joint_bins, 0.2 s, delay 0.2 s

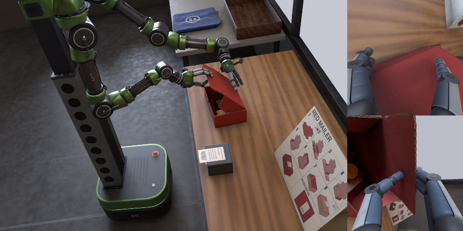R joints -25 -10 116 -14 -62 19, 577 -61 231, 99 13 -8, 8 1 100, 1, tips 0 -12 143, 12 6 146, -12 6 146. L joints -6 36 42 73 -75 57, 719 -9 107, 34 -50 -79, -24 -86 44, 126, tips 0 75 145, 12 -74 146, -12 -74 147. Torso joints 677. Base. Camera 544 -1429 1235, -10 74 -67, 99 0 -15

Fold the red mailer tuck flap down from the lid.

128 125 125 126 136 131 0 128 128 128 128 128 128 128 128 128 128 127 129 129 128 128 255 128 128 128 128 128 128 128 128 128 128 128 128 128
